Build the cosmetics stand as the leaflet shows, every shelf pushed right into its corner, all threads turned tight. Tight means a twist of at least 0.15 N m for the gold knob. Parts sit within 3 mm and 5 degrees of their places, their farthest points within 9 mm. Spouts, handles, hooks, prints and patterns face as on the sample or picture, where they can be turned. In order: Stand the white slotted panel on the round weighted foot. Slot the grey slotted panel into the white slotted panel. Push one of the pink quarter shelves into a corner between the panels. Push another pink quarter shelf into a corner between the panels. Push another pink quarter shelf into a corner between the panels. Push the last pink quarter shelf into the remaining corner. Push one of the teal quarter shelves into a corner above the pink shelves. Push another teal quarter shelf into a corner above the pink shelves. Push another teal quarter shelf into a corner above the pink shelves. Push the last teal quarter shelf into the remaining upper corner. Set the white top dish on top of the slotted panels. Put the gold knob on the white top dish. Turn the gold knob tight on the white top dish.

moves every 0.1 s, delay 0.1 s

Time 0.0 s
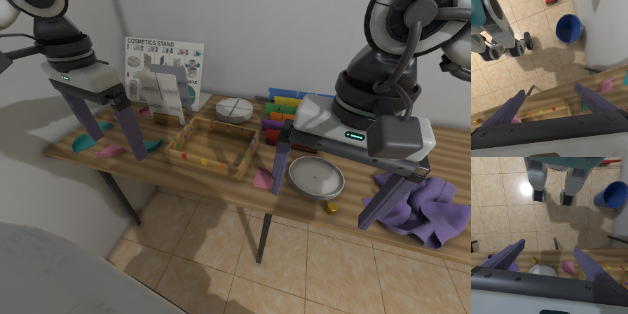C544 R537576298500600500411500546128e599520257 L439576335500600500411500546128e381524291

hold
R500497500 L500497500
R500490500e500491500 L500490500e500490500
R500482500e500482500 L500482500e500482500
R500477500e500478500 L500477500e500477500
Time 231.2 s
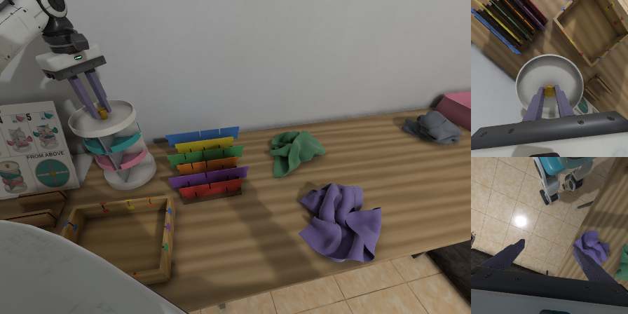C544 R594566250500600500455500589128e629526189 L404584383500600500447500415028e395540311

L500499499500554500500
L500499499500553500500
L500499499500553500500
L500499500500554501500
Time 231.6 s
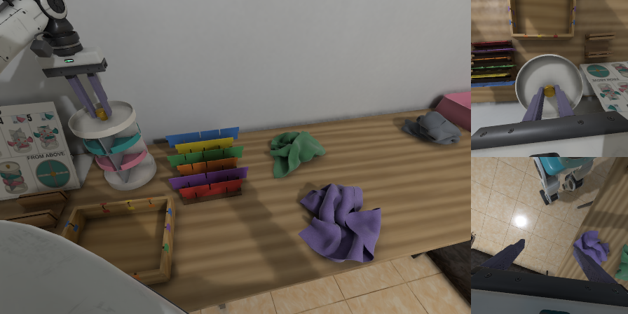C544 R594566250500600500455500589128e630527189 L404585383500600501402500481028e394540311

L500499500500554501500
Re500501500 L499499500500553501500e500496500
L499499499500553501500
L499499499500554501500
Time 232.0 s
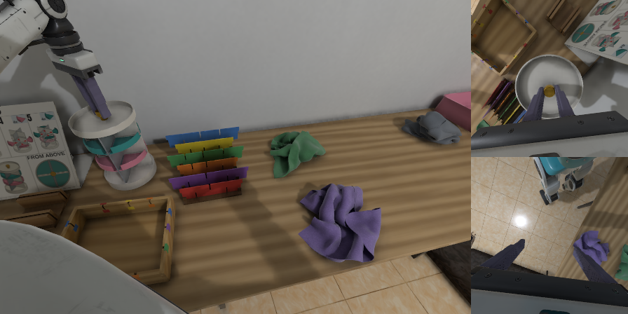C544 R594566250500600500455500589128e629526189 L404584383500600501419500559028e394539311

L499499500500554501500
L499499500500553501500
L499499500500553501500
L499499500500554501500
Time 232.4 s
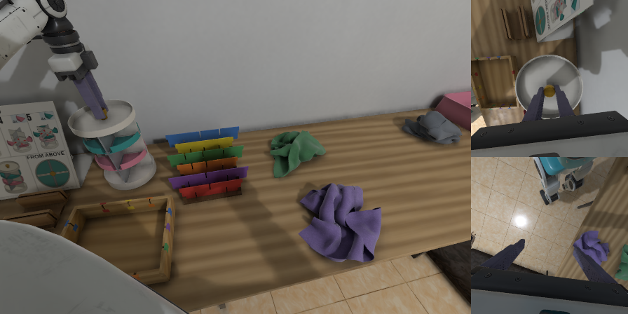C544 R594566250500600500455500589128e629526189 L404584382500600500488500599028e394539311

L499499500500554501500
Re500500499 L499499499500553500500e499496499
L499499499500553500500
L499499499500554500500
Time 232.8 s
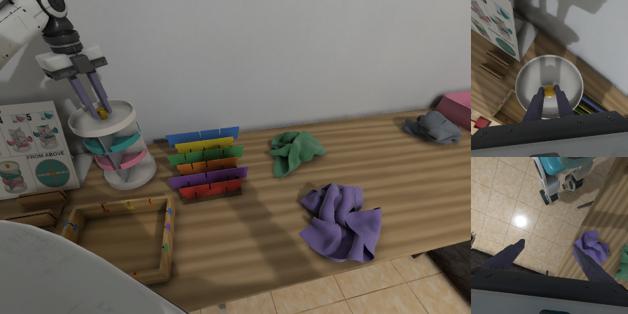C544 R594566250500600500455500589128e629526189 L404584383500600500564500577028e394538311

L500499500500550501500
L500499500500531501500
hold
hold
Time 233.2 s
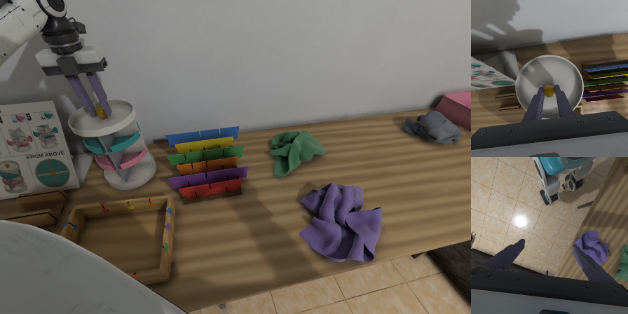C544 R594566250500600500455500589128e629526189 L404584382500600500598500520028e394538311

hold
hold
hold
L500498500
hold
hold
L500498499500500500511
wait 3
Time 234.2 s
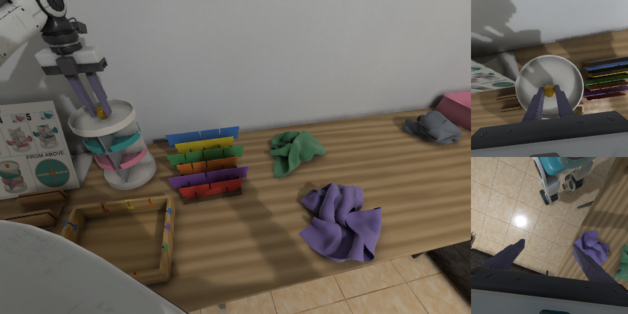C544 R594566250500600500455500589128e629526189 L404584382500600500598500519028e394538311

hold
hold
L500501500500488500500
L500500500500465500500
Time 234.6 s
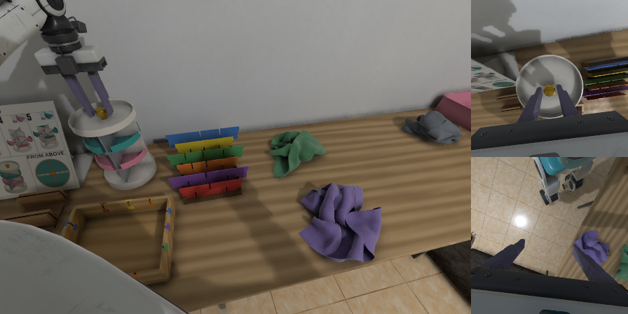C544 R594566250500600500455500589128e629526189 L404583382500600500598500521039e394538311

L500500500500449500500
L500500500500445500500
L500500500500445500500e500498500
L500500500499445500500
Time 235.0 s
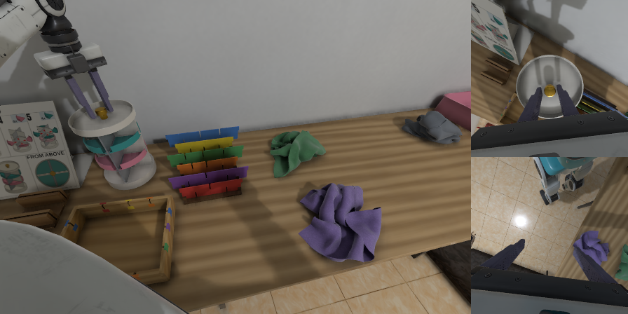C544 R594566250500600500455500589128e629526189 L404583382500600501557499582039e394539311

L500500500500444500500
L500501500500444500500
L500500500500444500500
L500500500500444500500
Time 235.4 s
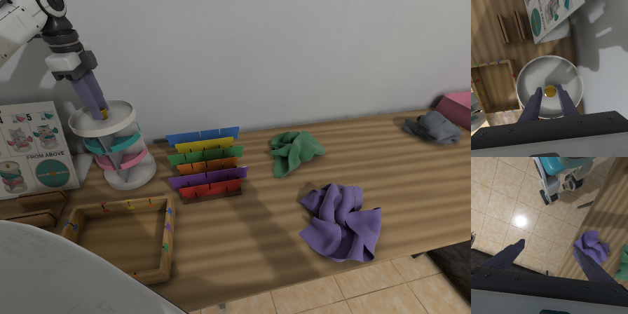C544 R594566250500600500455500589128e629526189 L404584382500600501465499594039e394539311

L500500500500445500500
L500500500500445499500e501498500
L500500500500444499500
L500500500500444500500
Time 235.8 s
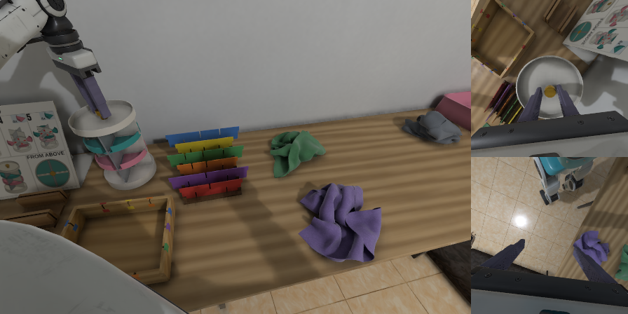C544 R594566250500600500455500589128e629526189 L404583383500600501411500546039e394539311

L500500500499445500500
L500500500499445500500
L500500500500444500500e500498498
L500500499500444500500
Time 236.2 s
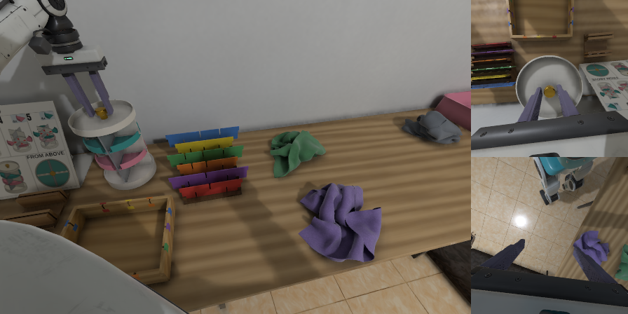C544 R594566250500600500455500589128e629526189 L404584383500600500407500463039e395539312

L500500499500444499500
L500501500500444500500
L500500501500445500500
L500500500500445500500
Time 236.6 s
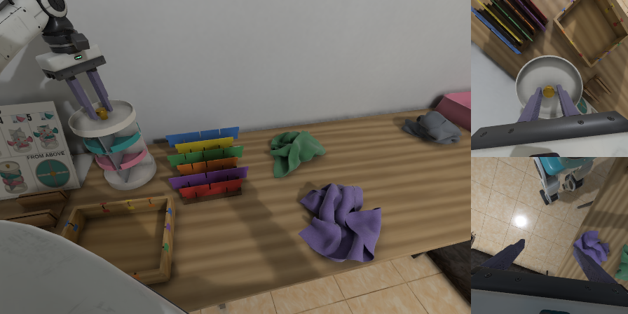C544 R594566250500600500455500589128e629526189 L404584382500600500467500406039e395540311

L500499500500444500500
L500499500500444500500
Re500500499 L500500500500445500485e498498498
L500501500500445500500
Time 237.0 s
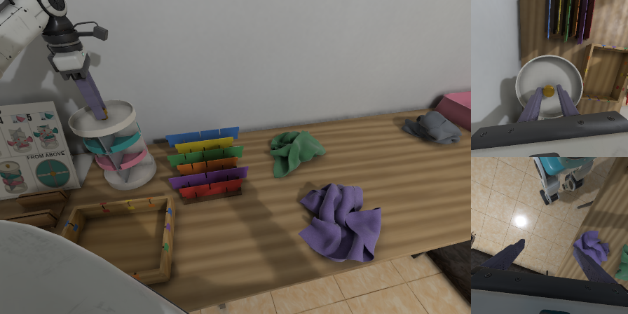C544 R594566250500600500455500589128e629526189 L404584382500600500549500413039e395540312

L500500500500457500500
L500500500500479500500
L500500500500507500493
L500500500500534500500
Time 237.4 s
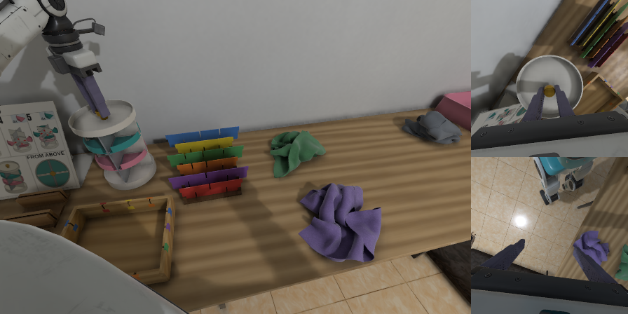C544 R594566250500600500455500589128e629526189 L404584382500600500584500445029e395540312

L500500500500549500500
L500500500500553500500
L500500500500554500500
L500500500500554500500
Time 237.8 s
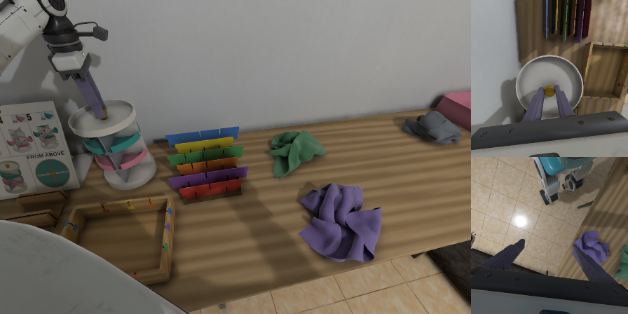C544 R594566250500600500455500589128e629526189 L404584383500600500526500403029e395540312

Re500500499 L500500499500553500500e498497498
L500500499500553500500
L500500500500554500500
L500500500500554500500
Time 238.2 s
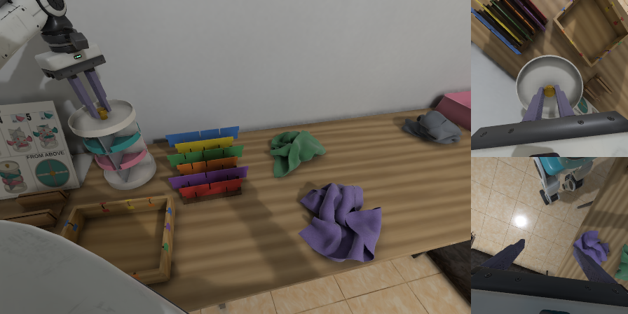C544 R594565250500600500455500589128e629526189 L404583382500600501447500415029e394539311

L500500500500553500500
L500500500500553500500
L500500500500554500500
L499500500500554500500e501496500
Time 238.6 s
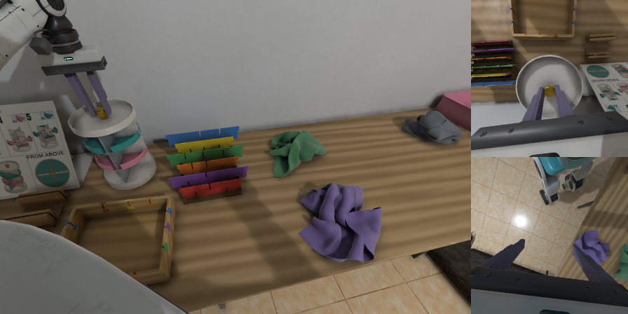C544 R594565250500600500455500589128e629526189 L404583383500600501402500481029e394539311

L499500500500553500500
L499500499500553500500
L499500499500554500500
L499500500500554501500
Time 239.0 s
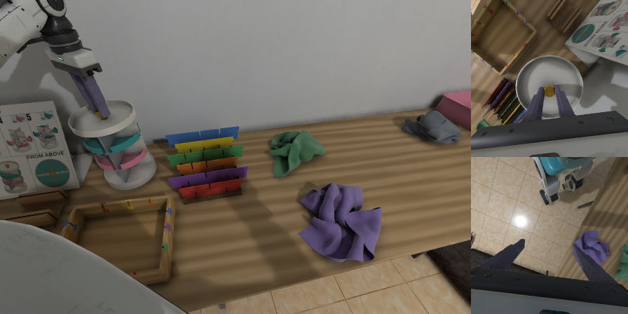C544 R594566250500600500455500589128e629526189 L404584382500600501419500559029e394539311

L499500500500553501500
L499499500500553500500
L499499500500554500500
L500499500500554501500e500497499
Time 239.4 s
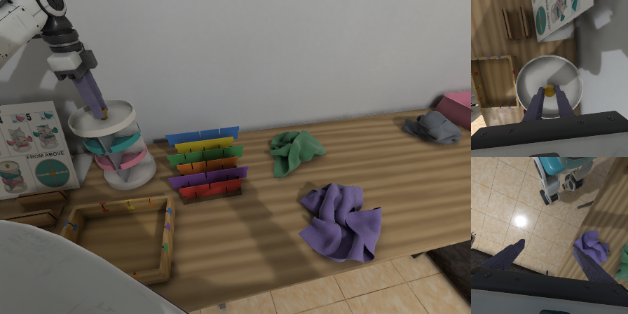C544 R594566250500600500455500589128e629526189 L404584382501600500487500599029e394539311

Re501503501 L500500499500554501500
L500500499500554500500
L500500500500554500500
L500500500500555500500e500497499
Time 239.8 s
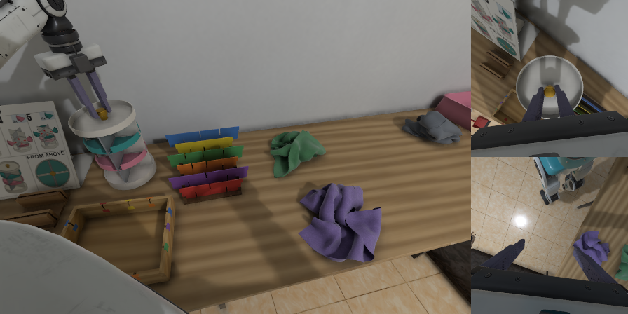C544 R594566250500600500455500589128e629526189 L404584382500600500571500571029e394539311

L500500500500543500500
L500499499500521500500
hold
L500500499500501500504
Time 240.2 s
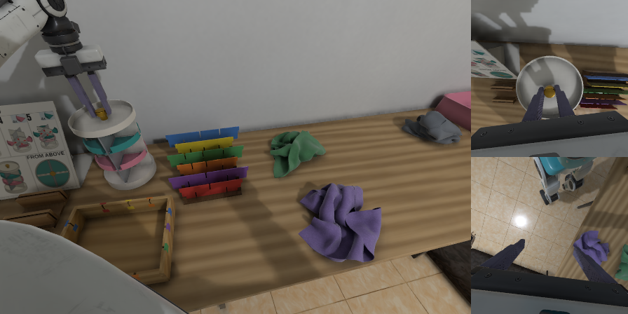C544 R594566250500600500455500589128e629526189 L404584382500600500592500539029e394538311

hold
hold
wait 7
L500500499500511500500
L500500499500520500500
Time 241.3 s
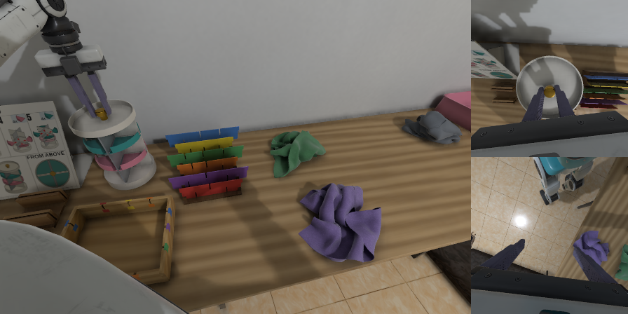C544 R594566250500600500455500589128e629526189 L404584382500600501593500537029e394538311

L500500500500515500500
hold
hold
hold
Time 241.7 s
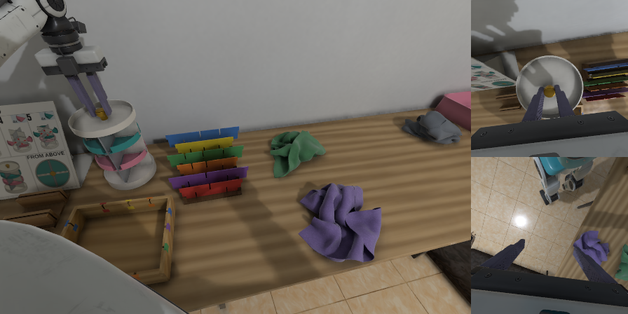C544 R594566250500600500455500589128e629526190 L404584383500600501598500521029e394538311

hold
hold
L499501500
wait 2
L499501500500511500500
L500501500500520500500
L500501500499515500500
L499500500499506501500
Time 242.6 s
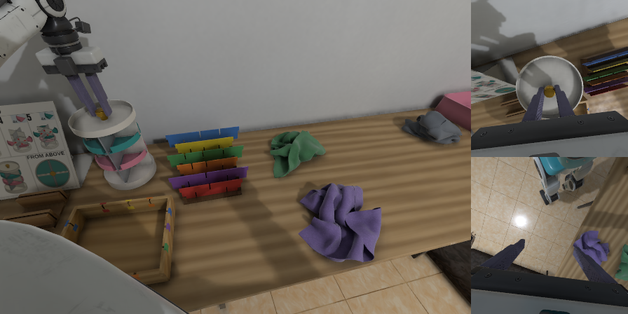C544 R594566250500600500455500589128e629526190 L404584383500600501600500504029e394538311

hold
hold
L499500500501501500511
hold
hold
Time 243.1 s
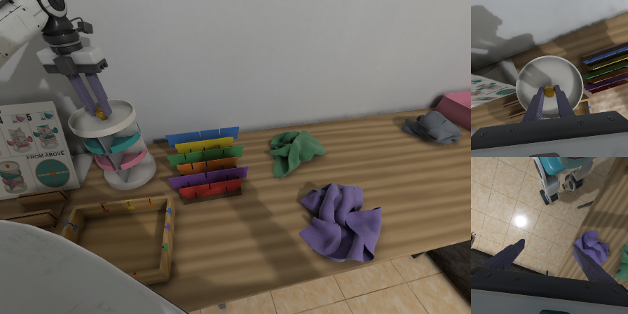C544 R594566250500600500455500589128e629526190 L404584383500600501600500501029e394538311

hold
hold
L501500500
L501500500500496500500
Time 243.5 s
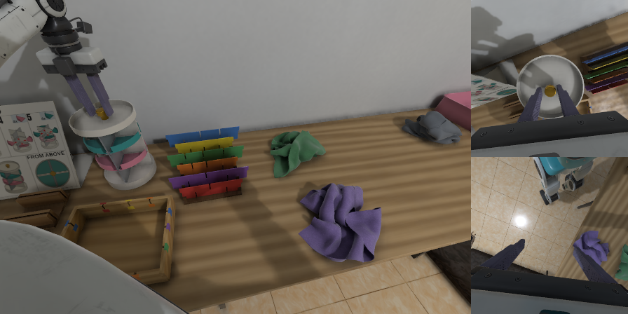C544 R594566250500600500455500589128e630526190 L404584383500600501600500501040e394538311

L500500500500476500500
L500500500500454500500
L501500500500445500500e501498501
L500500500500443500500
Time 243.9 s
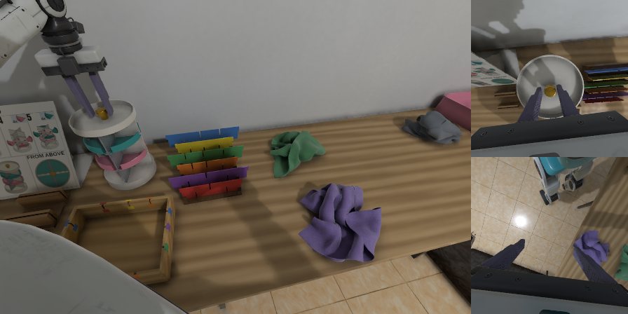C544 R594566250500600500455500589128e630526190 L404584383500600501593500536040e394539311

L500500500500443499500
L500500499500443499500
L500500500500443500500
L500500500499443500500
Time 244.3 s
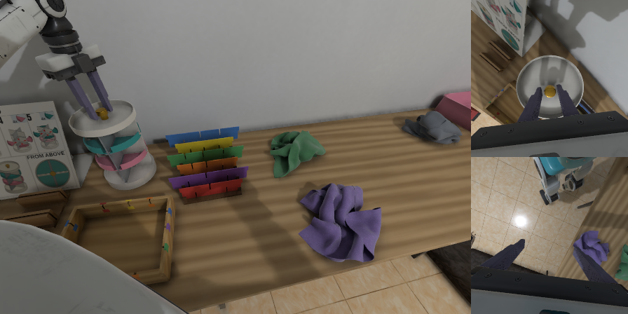C544 R594566250500600500455500589128e630526190 L404584382500600501532499595040e394539311

Re500500499 L500500500499443500500e501498501
L500500500500443500500
L500500500500443500500
L500500500500443500500
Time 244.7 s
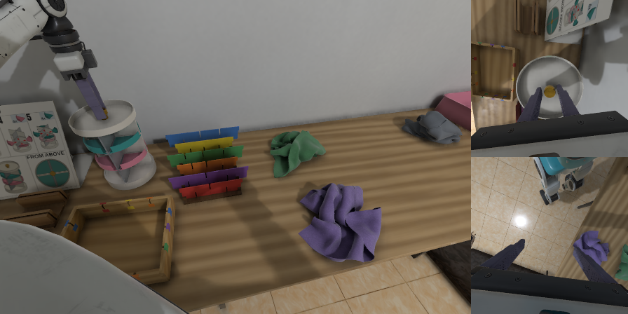C544 R594566250500600500455500589128e629526189 L404584382500600500448500585040e394538311

L500500500500443500500
L500500500500443500484
L500500500500443500500
L500500500500447499500e500498499
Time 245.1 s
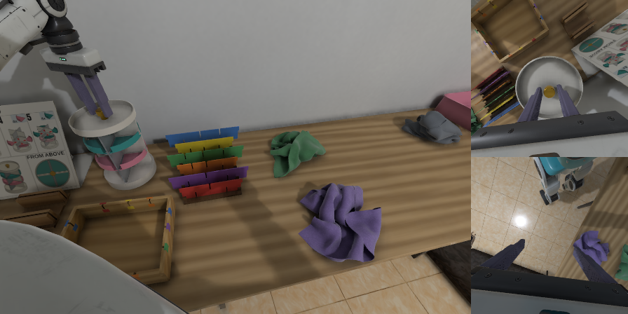C544 R594566250500600500455500589128e629526190 L404584382500600500401500515040e394539311

L500500500500467499500
L499500500500492500500
L499500500500522500500
L499500500500546500493
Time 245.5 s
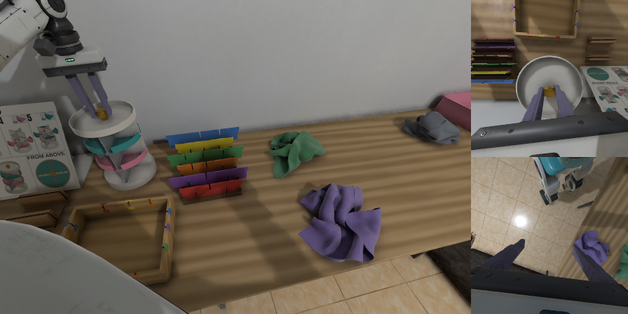C544 R594566250500600500455500589128e629526189 L404584383500600500406500467029e394539311

L499500500500556500500
L499500499500558501500
L499501499500558501500
L499501500500558501500
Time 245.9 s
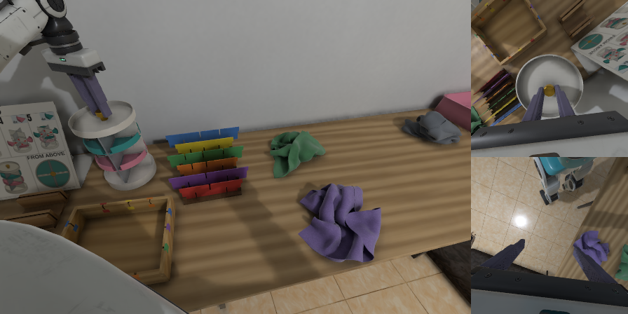C544 R594566250500600500455500589128e629526189 L404584383501600500409500541030e394540311

Re500501500 L500500500500559500500e499497499
L501500500500559500500
L500500500501558500500
L500500500501558500500
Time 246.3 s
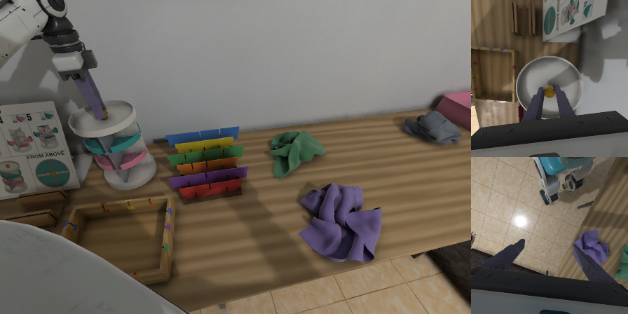C544 R594566250500600500455500589128e629526189 L404584382500600500473500596029e394538311

L500500500500558500500
L501500500500559500500
L501500499500559500500
L500500499500554500500e500497499
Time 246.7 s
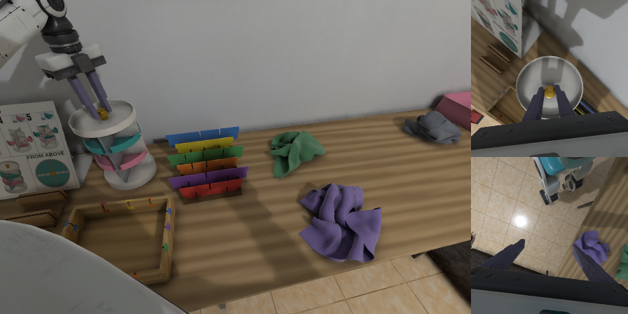C544 R594566250500600500455500589128e629526189 L404584383500600501565499576030e394539311

L499500499500534501500
L499500500500513501500
hold
hold
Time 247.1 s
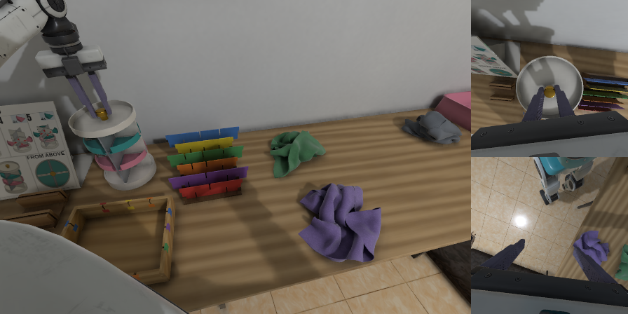C544 R594566250500600500455500589128e629526189 L404584383500600501590500544029e394538311

L499500499500511500500
L499500499500520500500
L500500499499515500500
hold
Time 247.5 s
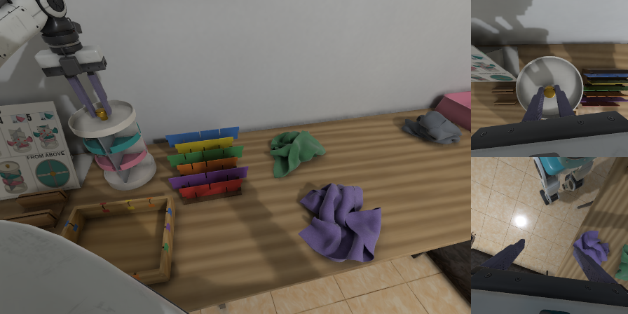C544 R594566250500600500455500589128e629526189 L404584383500600501595499530029e394538311

L499500499500502500504
hold
hold
hold
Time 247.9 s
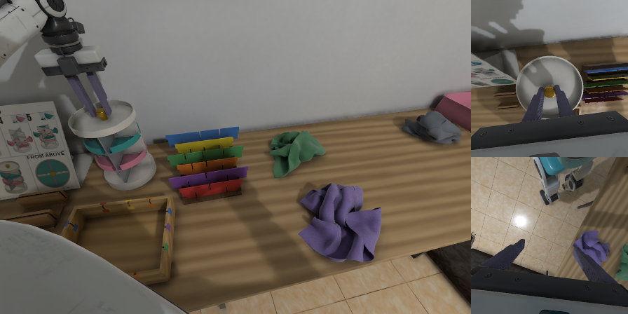C544 R594566250500600500455500589128e629526189 L404584383500600501597499526029e394538311

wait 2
L500500500500511501500
L500500500500520501500
L500500499499515500500
L499500499500506500500
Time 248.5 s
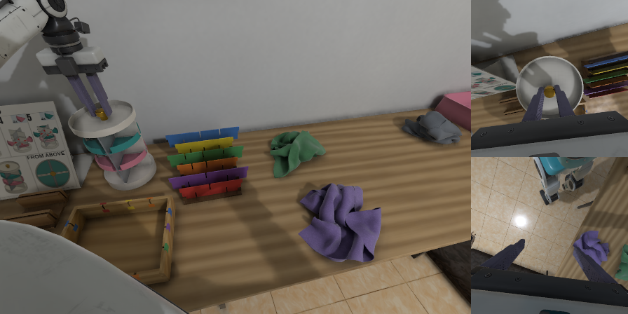C544 R594566250500600500455500589128e629526189 L404584383500600501600500509029e394538311

L499500500500502500500
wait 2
L500499500500500500518
hold
L499498500
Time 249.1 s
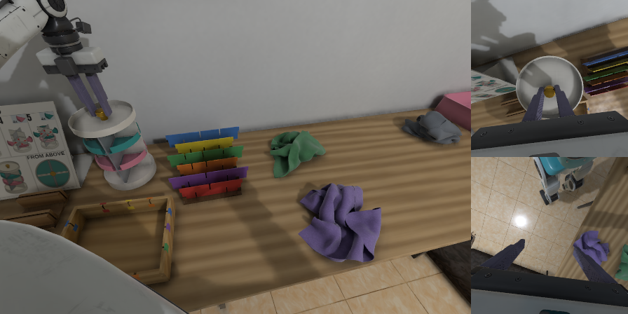C544 R594566250500600500455500589128e629526189 L404584383500600500600500507029e394538311

hold
hold
hold
L501500500
